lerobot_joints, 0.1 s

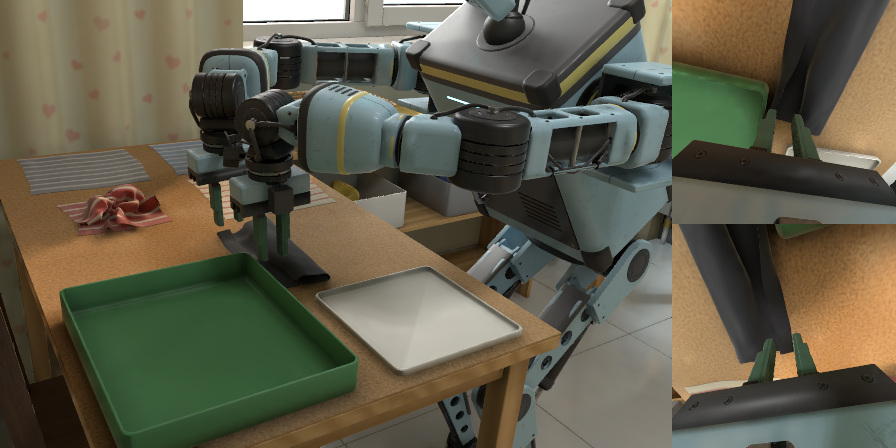R joints 127 23 -92 74 95 -91 -38, 608 -130 56, -6 1 -100, 100 -2 -6, 25. L joints 126 6 -91 64 93 -92 -33, 600 20 56, -4 1 -100, -100 1 4, 23. Torso joints 281. Base. Camera 1028 847 506, -50 -77 -40, -85 53 5
{"right_j1.pos": 126.5, "right_j2.pos": 22.6, "right_j3.pos": -91.5, "right_j4.pos": 73.6, "right_j5.pos": 94.8, "right_j6.pos": -91.2, "right_j7.pos": -38.1, "right_grip.pos": 23, "left_j1.pos": 125.9, "left_j2.pos": 6.5, "left_j3.pos": -90.5, "left_j4.pos": 63.8, "left_j5.pos": 92.9, "left_j6.pos": -92.0, "left_j7.pos": -33.4, "left_grip.pos": 21, "t1.pos": 281.4, "forward.pos": 0.0, "left.pos": 0.0, "turn_left.pos": 0.0}

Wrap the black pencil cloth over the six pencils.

{"right_j1.pos": 127.9, "right_j2.pos": 23.0, "right_j3.pos": -93.1, "right_j4.pos": 74.8, "right_j5.pos": 95.9, "right_j6.pos": -90.2, "right_j7.pos": -37.4, "right_grip.pos": 30, "left_j1.pos": 126.3, "left_j2.pos": 7.3, "left_j3.pos": -90.4, "left_j4.pos": 66.0, "left_j5.pos": 92.8, "left_j6.pos": -92.0, "left_j7.pos": -32.0, "left_grip.pos": 28, "t1.pos": 281.5, "forward.pos": 0.0, "left.pos": 0.0, "turn_left.pos": 0.0}
